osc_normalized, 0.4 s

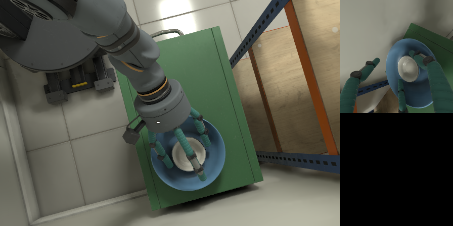R 597 -377 65, 55 -55 -63, -83 -38 -40, 100. Camera 535 -361 881, -2 9 -100, 97 25 1

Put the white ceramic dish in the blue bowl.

[-0.142, 0.146, 0.354, -0.001, -0.003, 0.004, -0.99]
